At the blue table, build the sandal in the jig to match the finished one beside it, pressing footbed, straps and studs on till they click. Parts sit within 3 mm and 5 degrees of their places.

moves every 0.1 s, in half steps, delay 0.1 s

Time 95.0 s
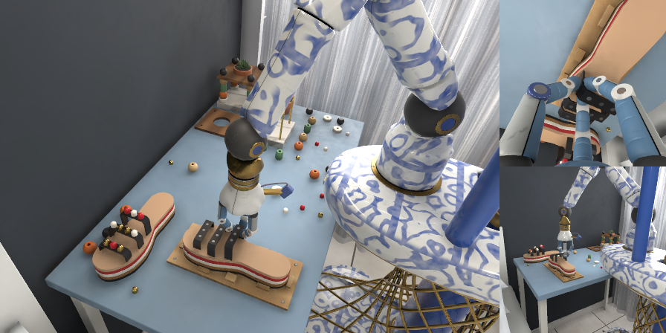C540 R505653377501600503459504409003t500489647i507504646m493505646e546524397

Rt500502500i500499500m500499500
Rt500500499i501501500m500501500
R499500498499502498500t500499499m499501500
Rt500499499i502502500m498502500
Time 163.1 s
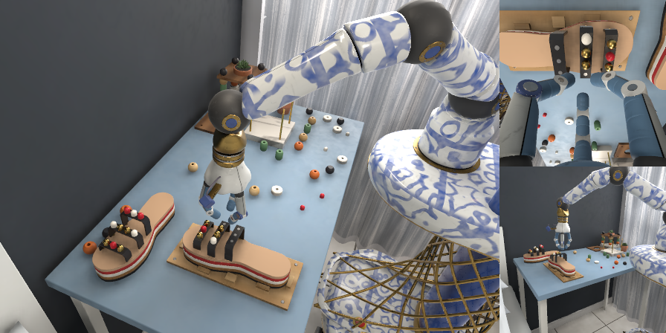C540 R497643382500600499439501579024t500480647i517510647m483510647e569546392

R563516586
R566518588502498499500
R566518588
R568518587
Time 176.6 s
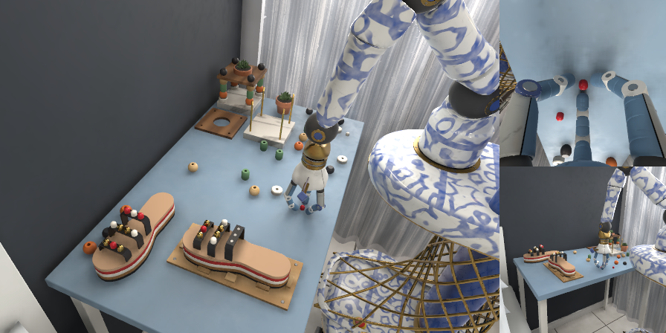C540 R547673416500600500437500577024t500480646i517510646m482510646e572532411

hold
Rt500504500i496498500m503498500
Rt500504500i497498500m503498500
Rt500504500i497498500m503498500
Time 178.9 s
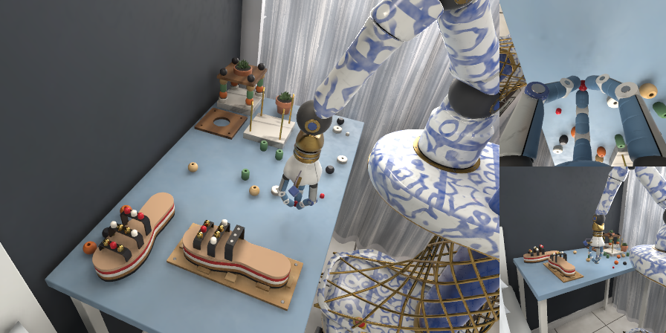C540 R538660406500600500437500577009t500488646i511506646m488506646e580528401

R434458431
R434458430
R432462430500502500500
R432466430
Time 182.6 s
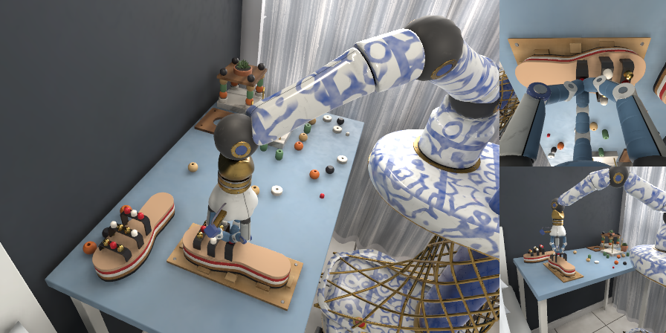C540 R499646367500600500439500579000t500494642i507504644m491505644e571550384

R501496497t500485505i512508503m490506503
Ri510506503m489507504
Rt500497501i504502501m496502501
hold
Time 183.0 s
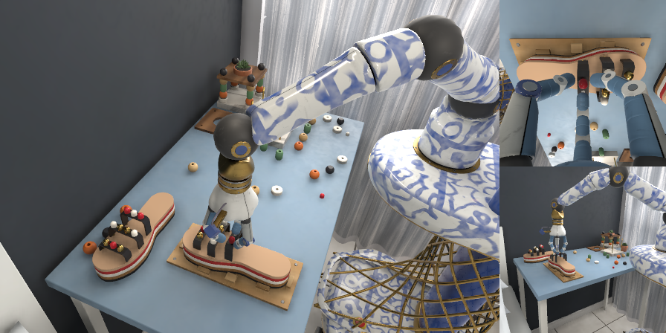C540 R499646366500600500439500579025t500480646i518510646m482511647e571549384

R501498502m501499500
R501486502
R504474505i499500500
R515470520
R529474541500498500500e527456510
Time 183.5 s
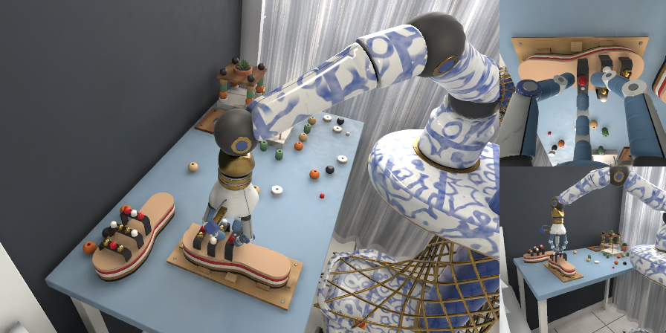C540 R500643367500600500439500579025t500479647i518510646m482510647e572548385

R543490566500496500500
R557506582
R562516591502496499500
R563516591502496499500
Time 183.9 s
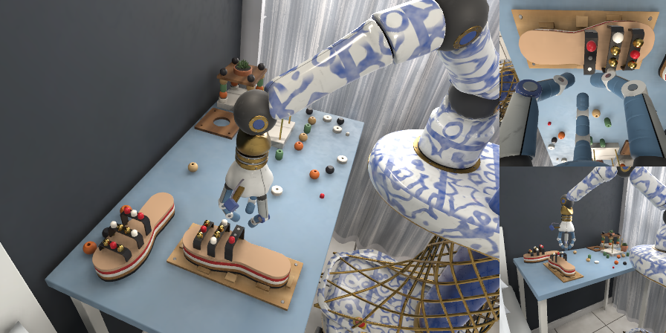C540 R508641379499600500438500578024t500479647i517510646m482510647e578537389

R563516591502496499500
R563516591499496498500
R562518591499496498500
R562518591502496499500
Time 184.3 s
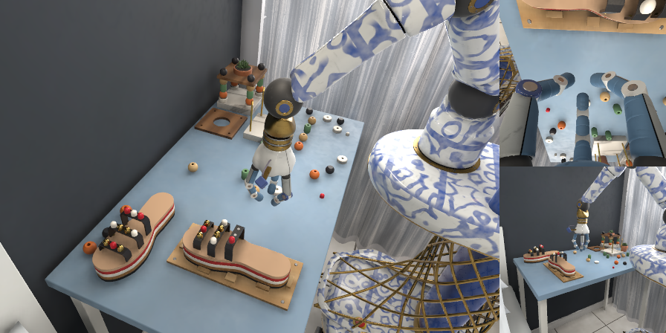C540 R520644395499600500436499577024t500479647i517510646m482510647e583527398

R563516591502496499500
R564516590
R563516593501496497500
R562516591
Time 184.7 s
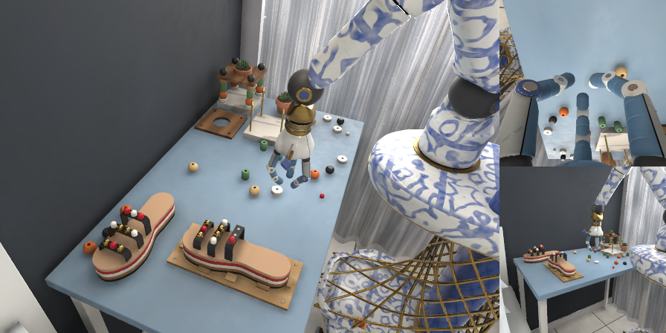C540 R535648416499600500434500575024t500479647i517510646m482510647e586521408

R562516591502496499500
R562518591500496500500e502490550
R563518593500496500500
R563516593502496499500
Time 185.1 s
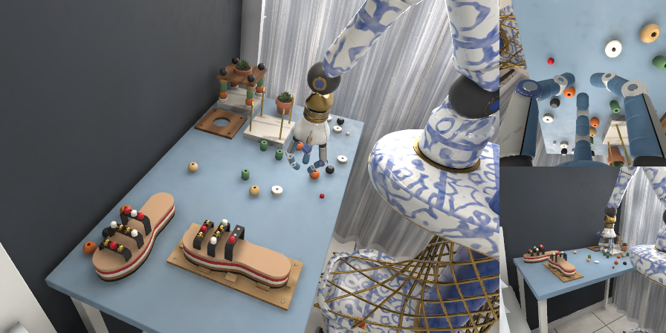C540 R546651432499600500432500573024t500479647i517510646m482510647e587518419

R562516591502496499500
R564518590
R563518593501496497500
R563516593
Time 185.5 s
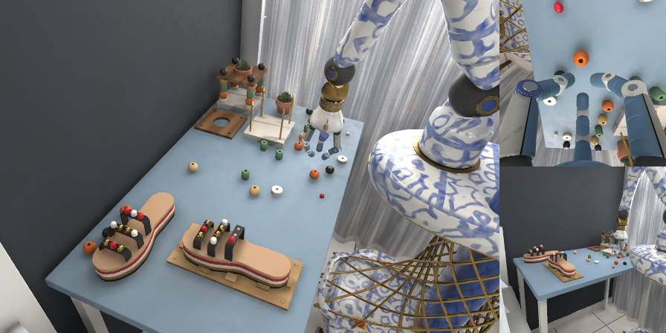C540 R561655454499600500430500571024t500479647i517510646m482510647e588517433

R565516592502496499500
R565516592502496499500
R566516594502496499500
R565516592500496500500
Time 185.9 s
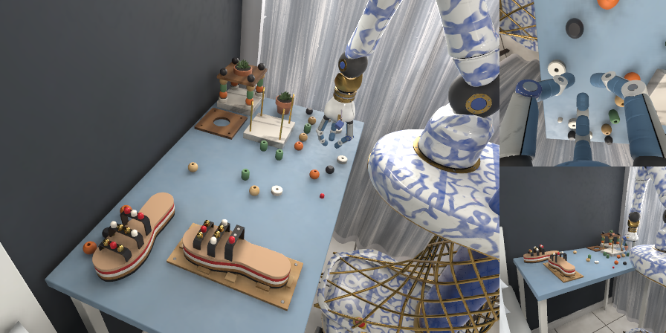C540 R573658470500600500428500569024t500479647i517510646m482510647e591519450

R565518592
R565516592502498499500
R561516587502496499500
R554512577502496499500
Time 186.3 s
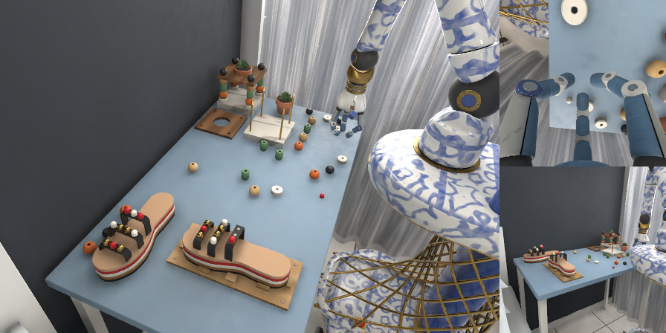C540 R588662491499600499426500567024t500479647i517510646m482510647e598522466

R540510556
R527506535
R513502519
R504500507
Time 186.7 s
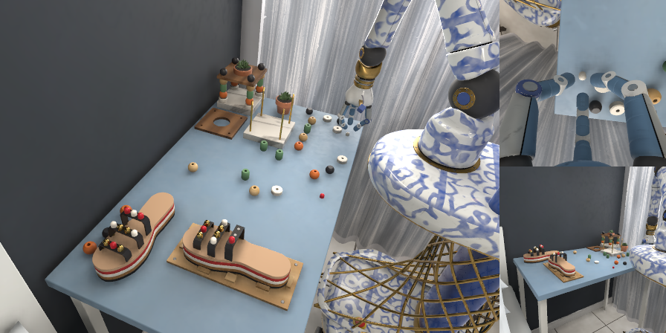C540 R596664503499600500424500565024t500479647i517510646m482510647e603525475

hold
hold
hold
R497508499
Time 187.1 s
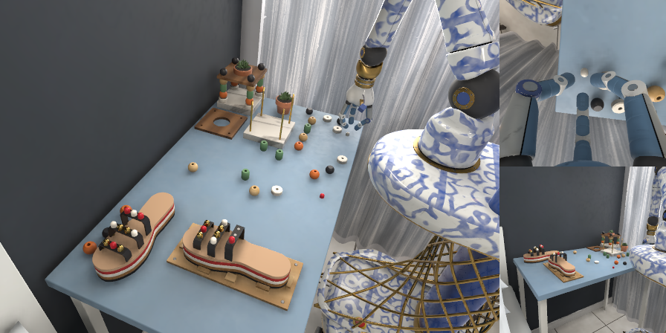C540 R597664504499600500424500565024t500479647i517510646m482510647e604525475

R497520499
R496532499499498498500
R496538499
R497534497
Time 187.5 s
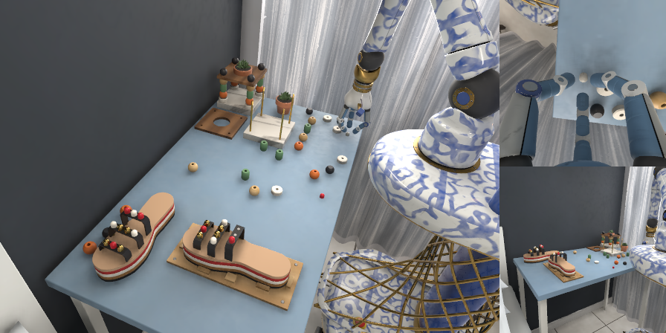C540 R596669504500600500424500565024t500479647i517510646m482510647e602528478

R499526498
hold
R500508500t500503500i498499500m503498500
Rt500505500i496498500m504498500
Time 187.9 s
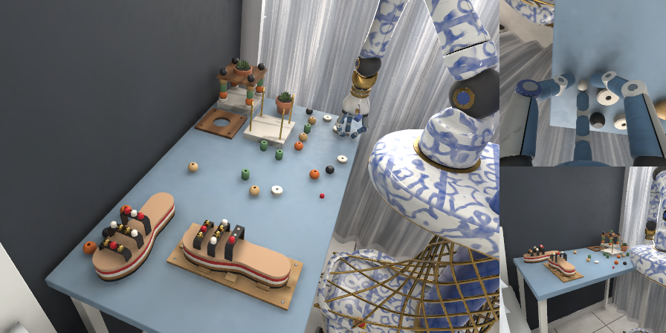C540 R596672504500600500424500565024t500480646i517510646m483510647e601532481

hold
Rt500505500i496497500m504497500
Rt500505500i496497500m504497500
Rt500505500m504497500
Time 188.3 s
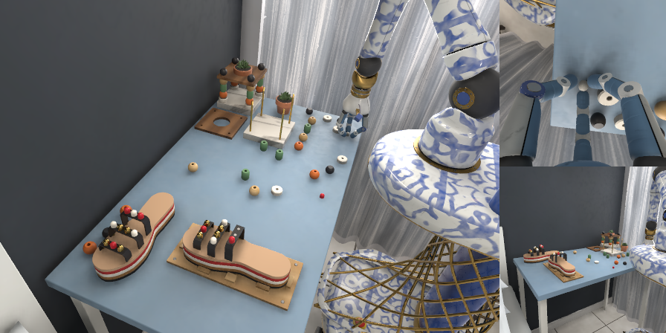C540 R596672504501600500424501565016t500483647i513508646m486508646e601532481

Rt500505500i496498500m504497500
Rt500503500i500501500m500501500
Rt500503499i496498498m504498498
Rt500503498i495497497m505497497
Rt500504498i494496497m506496497
hold
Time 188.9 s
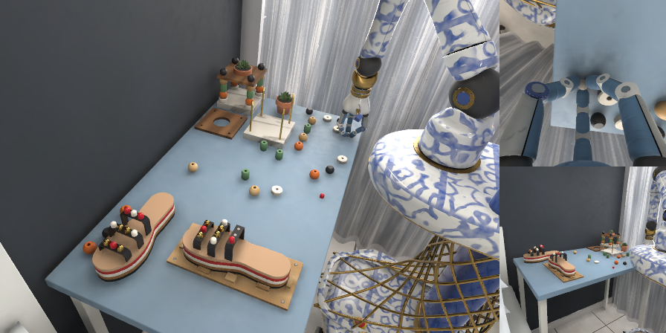C540 R596672504501600500424501565009t500487646i511506646m489506646e601532481

Ri495498498m505497498
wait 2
R498492501
R497476497
R483462474501502502500i495497498
R464458449
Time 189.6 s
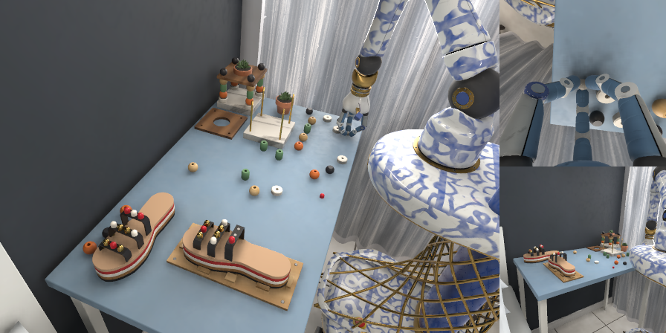C540 R596671504500600500424501565009t500487646i511506646m489506647e601530480

R448466427500504500500
R437476414
R432482407500504500500
R431484403498504501500
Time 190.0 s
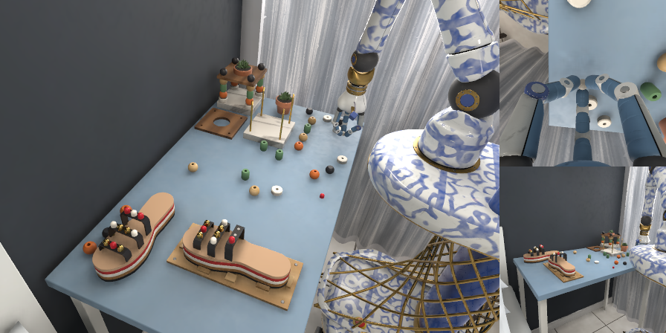C540 R586663490500600500425500567009t500487647i511506647m489506647e596523466

R434484404498504501500
R434482404498504501500
R434482404498504501500
R433482402498504501500e477494407
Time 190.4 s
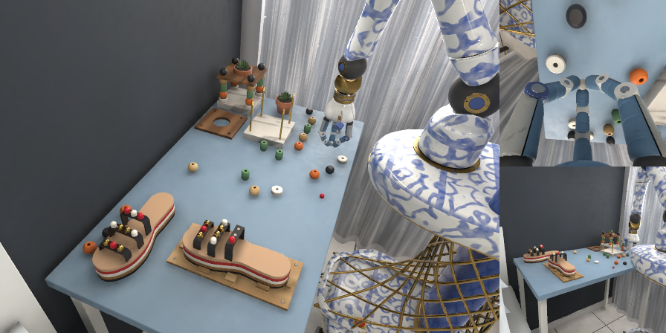C540 R572660471500600500427500569009t500487647i511506647m489506647e588520449

R434482404498504501500e483498406
R433482402500504500500e489500413
R432484405500504500500e494502422
R434484406498504501500e496504427
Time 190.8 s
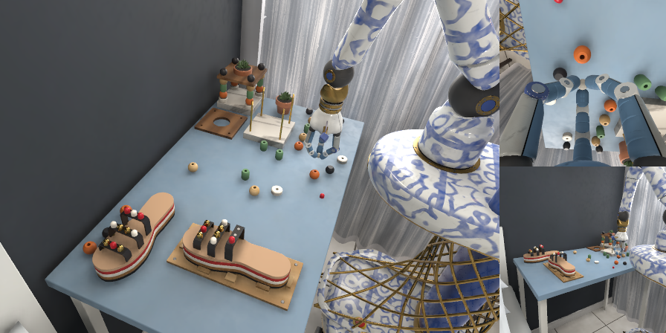C540 R560657454500600500430500571009t500487647i511506647m489506647e585519430

R434482404498504501500
R434482404
R434482406499504503500
R434482406499504503500
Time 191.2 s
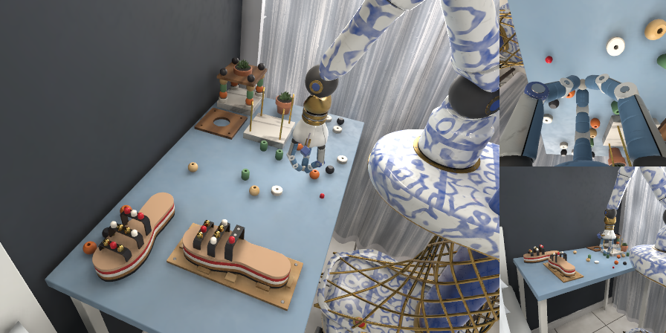C540 R545653431501600500432500573009t500487647i511506647m489506647e584521414

R436482405498504501500
R436484405500504500500
R434484406500504500500
R434482406498504501500
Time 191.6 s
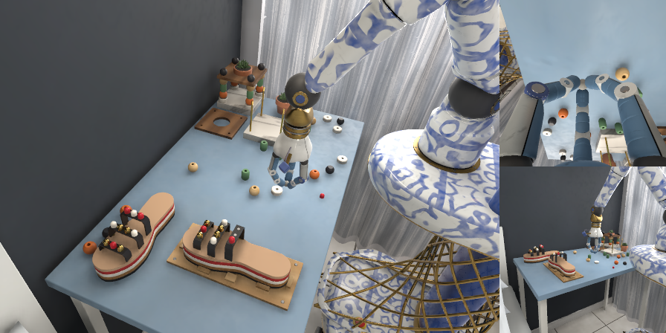C540 R531649412501600501434500575009t500487647i511506647m489506647e583525403

R435482408498504501500
R435482408499504503500
R434482406499504503500e485542455
R437482407498504501500
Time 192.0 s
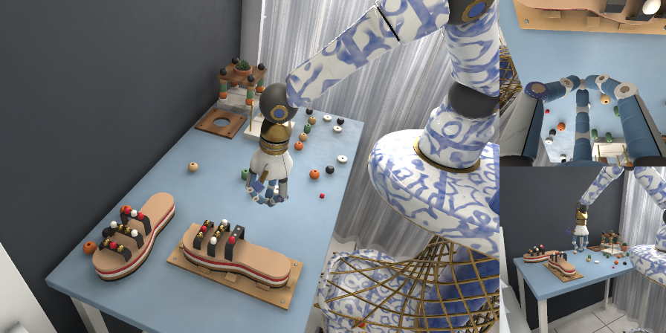C540 R517646393501600501436500577009t500487647i511506647m489506647e580532393

R441484412
R445488424499502503500
R460498446499502503500
R479508469
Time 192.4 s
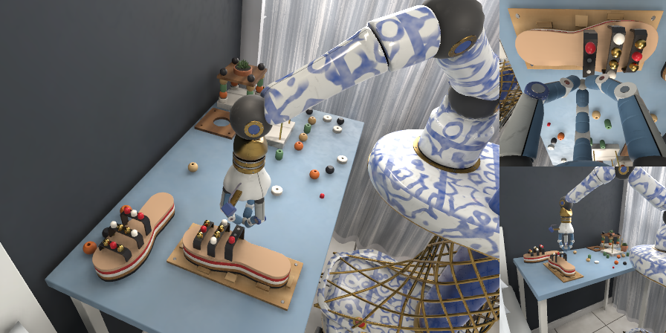C540 R504643375501600500438500579009t500487647i511506647m489506647e576542386

R492510488
hold
hold
hold
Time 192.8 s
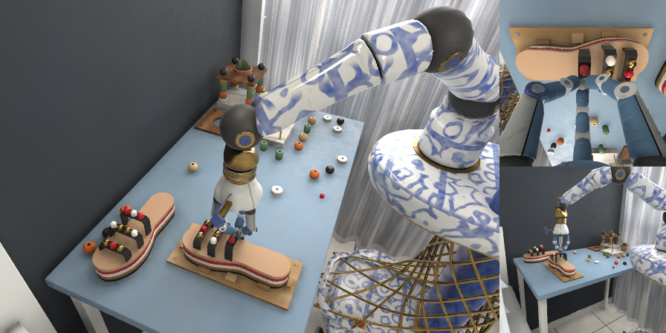C540 R502644370500600500439500579009t500487647i511506647m489506647e574546384

hold
R499504503
R497510505
R497514505
